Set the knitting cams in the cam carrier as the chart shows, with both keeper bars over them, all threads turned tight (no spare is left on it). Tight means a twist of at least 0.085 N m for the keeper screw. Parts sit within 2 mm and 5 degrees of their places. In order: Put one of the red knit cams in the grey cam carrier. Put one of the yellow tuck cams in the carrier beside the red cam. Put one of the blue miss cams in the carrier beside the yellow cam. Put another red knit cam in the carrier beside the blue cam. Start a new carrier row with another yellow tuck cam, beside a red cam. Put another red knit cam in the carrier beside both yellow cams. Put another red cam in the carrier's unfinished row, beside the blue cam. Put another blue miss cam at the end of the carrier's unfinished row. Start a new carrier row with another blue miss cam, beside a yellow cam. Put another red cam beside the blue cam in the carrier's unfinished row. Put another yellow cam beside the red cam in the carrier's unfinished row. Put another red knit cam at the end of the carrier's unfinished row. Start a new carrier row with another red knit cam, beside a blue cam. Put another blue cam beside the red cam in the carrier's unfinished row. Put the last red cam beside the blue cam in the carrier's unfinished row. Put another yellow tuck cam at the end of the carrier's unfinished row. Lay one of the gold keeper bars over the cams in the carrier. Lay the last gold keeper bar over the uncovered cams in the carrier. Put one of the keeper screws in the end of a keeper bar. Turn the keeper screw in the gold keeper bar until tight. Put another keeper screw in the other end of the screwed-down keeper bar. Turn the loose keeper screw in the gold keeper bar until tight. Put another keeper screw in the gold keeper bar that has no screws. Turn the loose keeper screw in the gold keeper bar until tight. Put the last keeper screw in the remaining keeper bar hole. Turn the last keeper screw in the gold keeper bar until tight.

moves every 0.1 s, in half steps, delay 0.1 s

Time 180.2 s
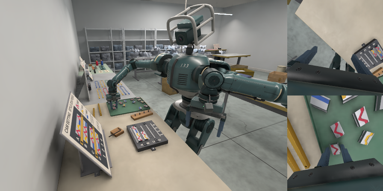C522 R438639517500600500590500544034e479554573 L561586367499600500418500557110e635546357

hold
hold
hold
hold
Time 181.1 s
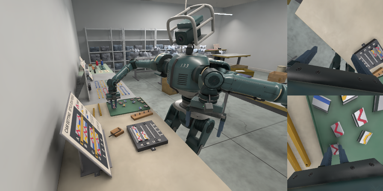C522 R439635517500600500589500545021e480553574 L561586367499600500418500557110e635546357

R525452464500462500500
R539476439502440501500
R550492424502424501500
R556498420500416500500e468502458
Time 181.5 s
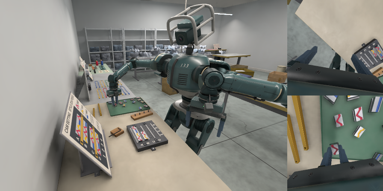C522 R444626509500600500575500567021e479552573 L561586367499600500418500557110e635546357

R557500416498412499500e465500453
R558500414498412499500
R557500416500414500500
R557500416500414500500
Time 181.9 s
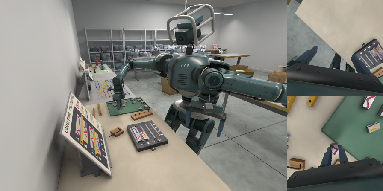C522 R456626491500600500518500598021e471553562 L561586367499600500418500557110e635546357

R557500416500414500500
R557500416500414500500
R557500416500412500500e473500411
R557498416498412499500
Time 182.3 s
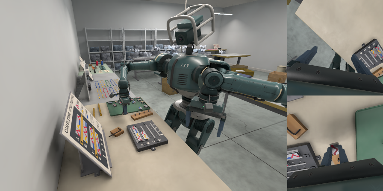C522 R470626470500600501447499585021e462555540 L561586367499600500418500557110e635546357

R557498416498414499500
R557500416500414500500
R557500416500414500500
R556498415500414500500
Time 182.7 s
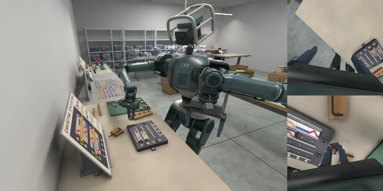C522 R483626452499600501406499534021e461556518 L561586367500600500418500557110e635546357

R555498417498416499500
R550500424498422499500e517496411
R540504444498440499500
R524506466497462501500
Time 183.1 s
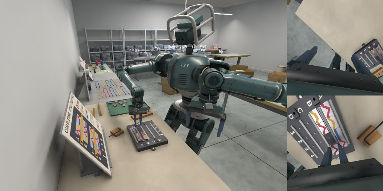C522 R493626437499600501402500481021e463556503 L561586367500600500418500557110e635546357

R511510485498482499500
R502514494500496500500
hold
R500502500
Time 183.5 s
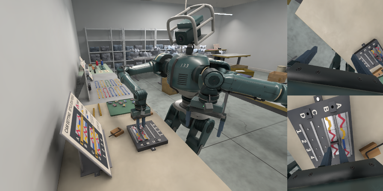C522 R496629432499600500407499463021e465557497 L561586367499600500418500557110e635546357

hold
hold
R500504500
R500510500
R500514500
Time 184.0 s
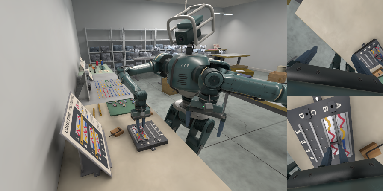C522 R496629432499600500407499464021e465557497 L561586367499600500418500557110e635546357

R501516498
R501514498
R500510500
R500508500
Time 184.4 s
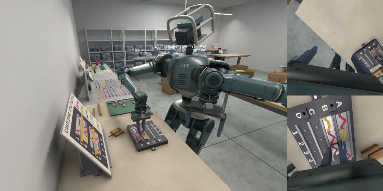C522 R496633431499600501407499464021e465559497 L561586367499600500418500557110e635546357

R500506500
hold
hold
hold
R500504500500500500510
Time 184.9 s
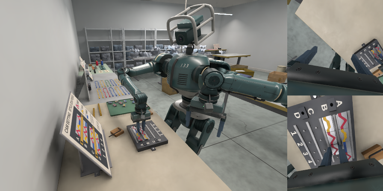C522 R496634431499600501407499464021e466560497 L561586367499600500418500557110e635546357

R500502500500500500505
hold
hold
R500494500
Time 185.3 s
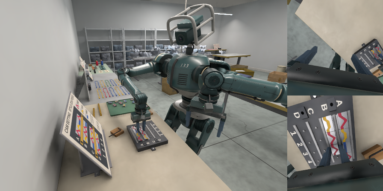C522 R496634431499600501407499464026e466560496 L561586367499600500418500557110e635546357

R500484500
R499474504500502500500
R499470510500508500500
R496476526500524500500
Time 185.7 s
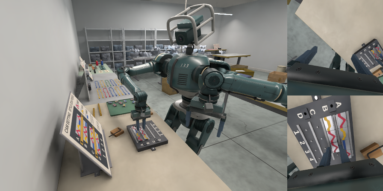C522 R496630432499600501406499465026e465558497 L561586367499600500418500557110e635546357

R492488550500548500500
R487496571500568500508
R484500585501580498500
R484502592501586498500
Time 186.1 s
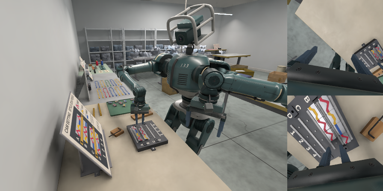C522 R494627444499600500400499504032e462557507 L561586367499600500418499557110e635546357

R482502591501588498500e496496596
R482500591503588499500e501494597
R481500590502588501500
R482502593502588501500
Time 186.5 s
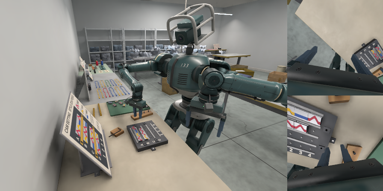C522 R490627464500600500424500565034e461557529 L561586367499600500418499557110e635546357

R480500592500588500500
R481500590501588498500
R481500590501588498500
R482500591503586499500
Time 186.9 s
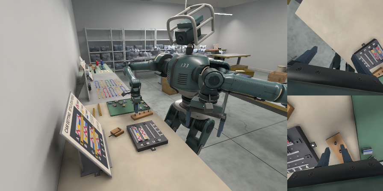C522 R486627484500600500481500598034e467557553 L561586367499600500418499557110e635546357

R482500591502586501500
R484500592502588501500
R486500592500588500500
R486500592500586500500
